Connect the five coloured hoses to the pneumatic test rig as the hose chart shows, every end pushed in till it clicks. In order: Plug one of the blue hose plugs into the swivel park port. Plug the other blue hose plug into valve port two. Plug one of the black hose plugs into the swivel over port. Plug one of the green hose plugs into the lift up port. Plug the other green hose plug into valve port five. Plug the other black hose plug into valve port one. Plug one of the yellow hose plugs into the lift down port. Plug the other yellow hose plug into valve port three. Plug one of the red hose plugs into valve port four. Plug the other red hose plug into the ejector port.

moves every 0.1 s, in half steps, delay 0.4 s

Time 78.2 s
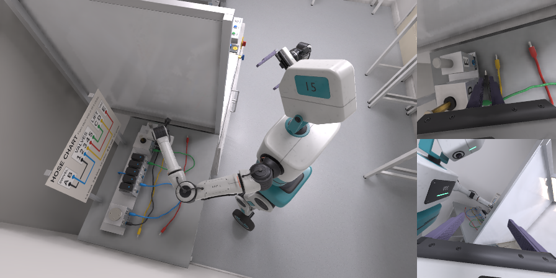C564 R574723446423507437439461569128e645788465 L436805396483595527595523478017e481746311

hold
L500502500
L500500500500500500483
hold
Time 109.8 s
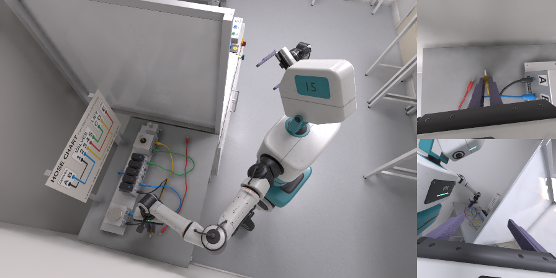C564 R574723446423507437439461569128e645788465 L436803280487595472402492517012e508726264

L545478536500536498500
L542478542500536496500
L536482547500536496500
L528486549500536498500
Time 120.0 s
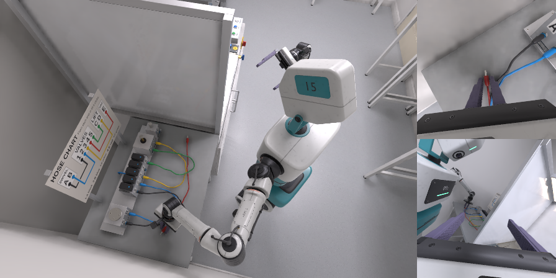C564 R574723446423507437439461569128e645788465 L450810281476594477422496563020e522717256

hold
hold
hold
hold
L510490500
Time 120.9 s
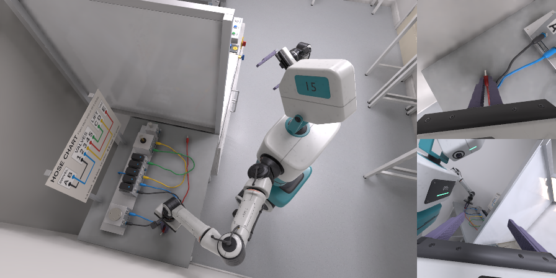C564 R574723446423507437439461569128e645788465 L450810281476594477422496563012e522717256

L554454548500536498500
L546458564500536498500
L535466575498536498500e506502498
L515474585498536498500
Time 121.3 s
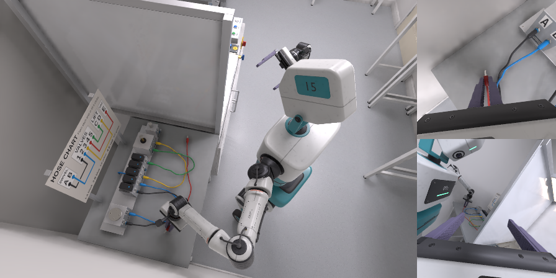C564 R574723446423507437439461569128e645788465 L457803283473594479429496571012e530713254

L498482596500536498500
L482492601500536498500
L466496601500536500500
L452502598500534500500
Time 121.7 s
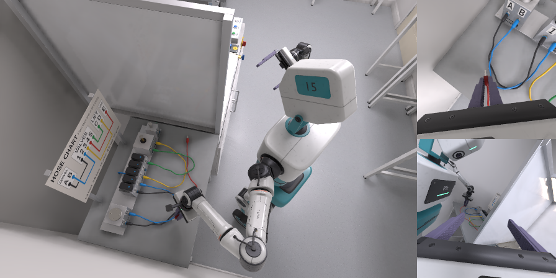C564 R574723446423507437440461569128e645788465 L467793296469594486452497588012e537710252

L441508592500530500500
L433512587500528500500
L429514581500530502500
L425518575500530502500
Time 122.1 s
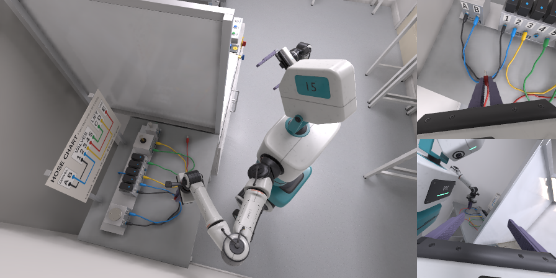C564 R574723446423507437440461569128e645788465 L464791318467594494478499597012e522716257

L422520567500530502500
L426522557500526502500
L434522542500522504500
L451518526500512504500
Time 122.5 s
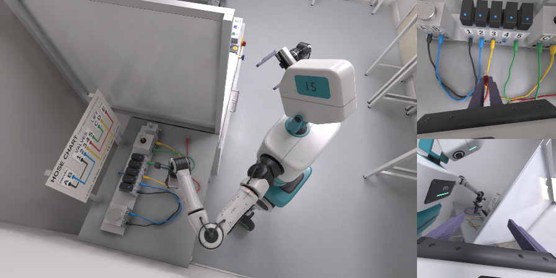C564 R574723446423507437440461569128e645788465 L450793337468595501501499600012e503729268

L468514513
L484506505
hold
hold
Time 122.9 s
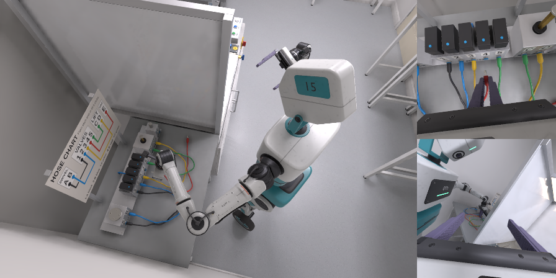C564 R574723446423507437440461569128e645788465 L435798350469595507521500598012e493741280

L500500498
hold
L496500498
L492500500500502500500
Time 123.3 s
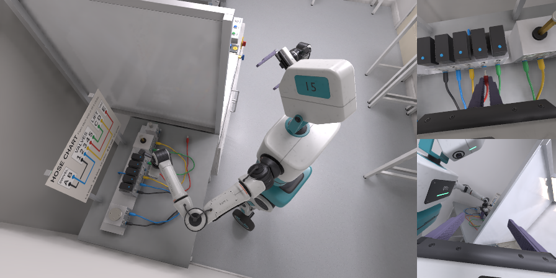C564 R574723446423507437440461569128e645788465 L430800352468594508522500597012e491743283

L490500502
L490500502
L490500500
L490500500
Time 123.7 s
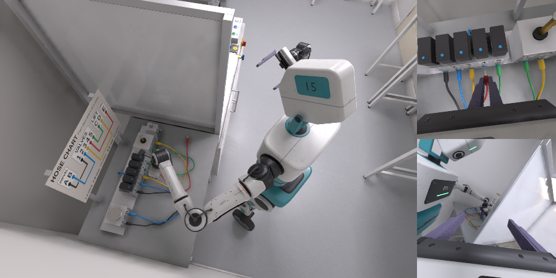C564 R574723446423507437439461569128e645788465 L430800352467594507522500598012e491743283

L490500502
L490500502
L488502500
L486502501
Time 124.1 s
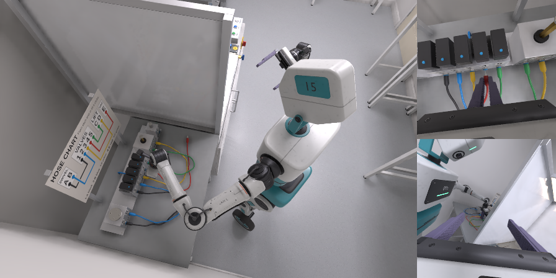C564 R574723446423507437439461569128e645788465 L428800352468594508523500597012e491743284

L486502501
L486502501
L484502501
L482502503
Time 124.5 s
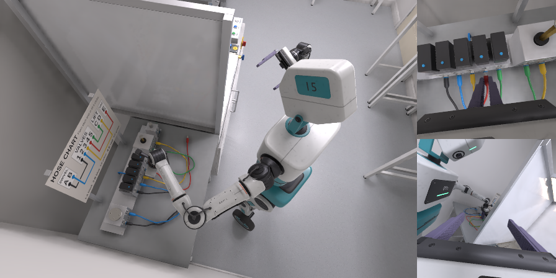C564 R574723446423507437440461569128e645788465 L426800353468594508523500597012e490744286

L478502503e496498506
L478502503e496498506
Le498496502
hold
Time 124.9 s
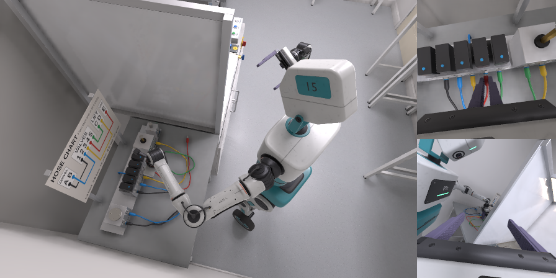C564 R575723446423507437440461569128e645788465 L425800353469595508524500597012e489745287

hold
L490502500
L496502498
L502502498
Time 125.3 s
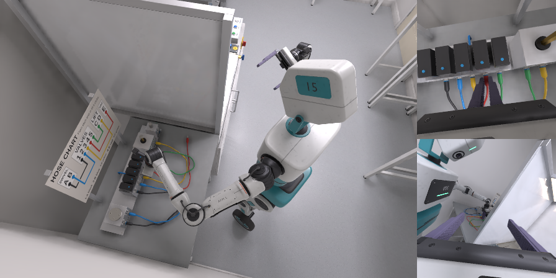C564 R575723446423507437440461569128e645788465 L424800354470595507523500597012e489744289

L506502498
L506500498
hold
hold
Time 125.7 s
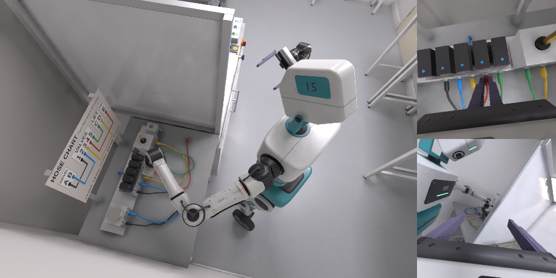C564 R574723446423507437440461569128e645788465 L424800354468595508523500597012e489744288

L504500498498500498516
L502500498
hold
hold
hold
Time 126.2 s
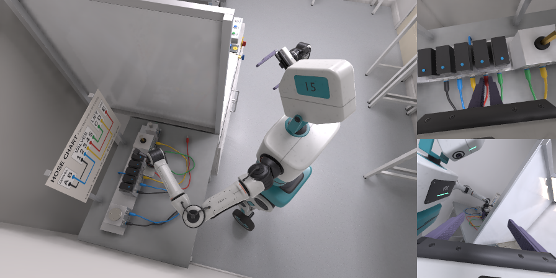C564 R574724446423507437439461569128e645788465 L424800354467594508523500597012e489743287

hold
L508488502
L516476503
L522472507500510502500
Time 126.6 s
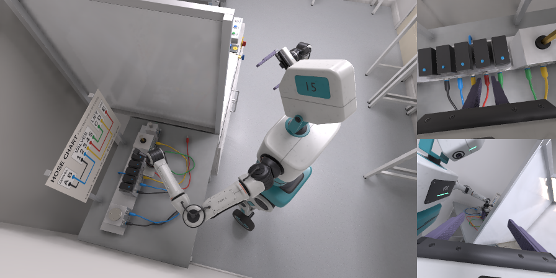C564 R574723446423507437439461569128e645788465 L424800353468594507523500597028e489743287

L528474513500522500500
L535474523498530500500
L541476532498534500500
L547478538500536500500
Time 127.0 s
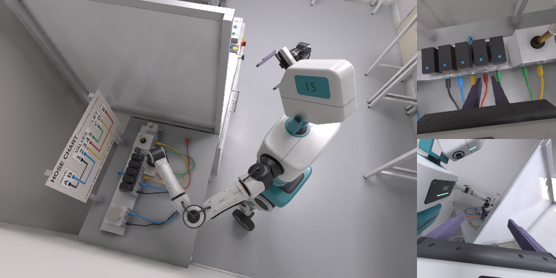C564 R574723446423507437439461569128e645788465 L427796354467594508524500597028e489743286

L552482542500536500500
L552488546500536502500
L554492552500536502500
L556494552498534500500
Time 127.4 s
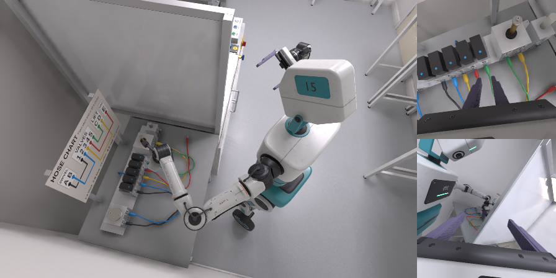C564 R574723446423507437439461569128e645788465 L435791360469594514546502589028e490741284

L556498554498534500500
L554502554500536500500
L554504554500536500500
L552508552500536500500
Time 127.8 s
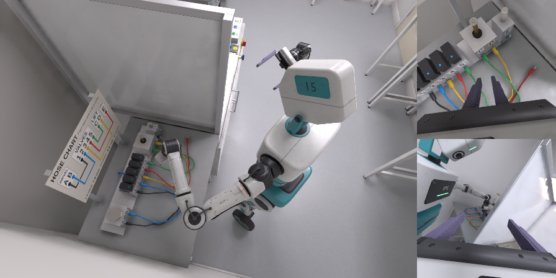C564 R574723446423507437439461569128e645788465 L447788370473594522569503573028e490741285

L550512552500536502500
L546514548502534502500
L542518544502534500500
L535522539500536500500
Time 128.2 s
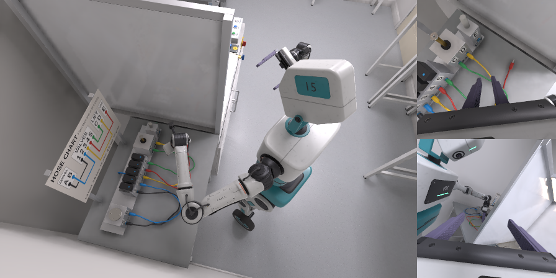C564 R574723446423507437439461569128e645788465 L459789382479594527586504551028e487744291

L529524537500534502500
L523526529500532502500
L517524521500528500500
L509522516502518500500
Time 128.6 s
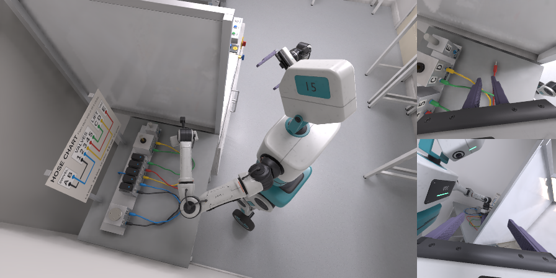C564 R574723446423507437439461569128e645788465 L469792392486594533596505526028e485747297

L502518508502510500500
L502510504
hold
hold
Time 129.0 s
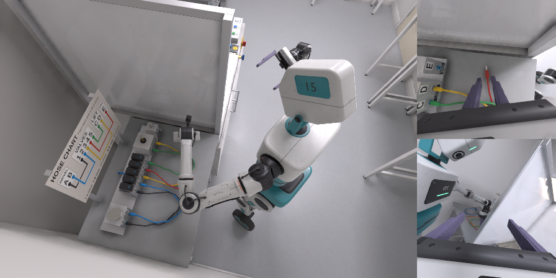C564 R574723446423507437440461569128e645788465 L474798398493593535600506504028e485750301

hold
L498504506
L499508514
L499518520498500502500
L497528518
